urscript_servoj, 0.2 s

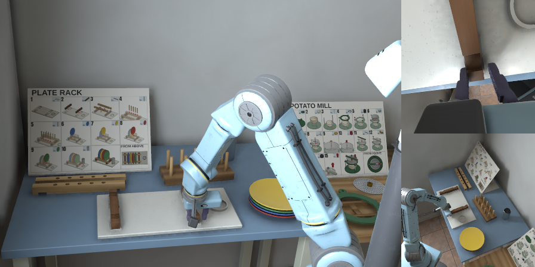R joints -29 27 -32 127 5 21 27, 489 -13 886, 21 -18 -96, -65 -76 0, 33. Torso joints 467. Camera -153 886 1638, 52 -75 -40, -80 -59 6
servoj([-0.5067, 0.4697, -0.5597, 2.2173, 0.0957, 0.3652, 0.4695])
rq_move(137)
set_torso([0.467])

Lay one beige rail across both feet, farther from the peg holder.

servoj([-0.5318, 0.4498, -0.5859, 2.2065, 0.0709, 0.4031, 0.4721])
